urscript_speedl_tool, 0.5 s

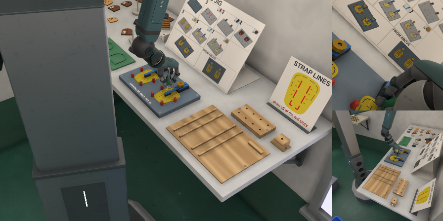R 19 929 1178, 0 100 0, 81 0 58, 2, tips 15 38 124, 24 52 125, 6 57 125. Base. Camera 1823, 1 67 74, 100 -2 0

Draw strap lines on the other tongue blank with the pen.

speedl(in_tool([0.000, -0.001, 0.003, 0.00, -0.01, 0.00]), a=5)
rq_move(255)
set_thumb([0.000, 0.000, 0.000])
set_index([0.000, 0.000, 0.000])
set_middle([0.000, 0.000, 0.000])
set_base([0.000, 0.000, 0.000])
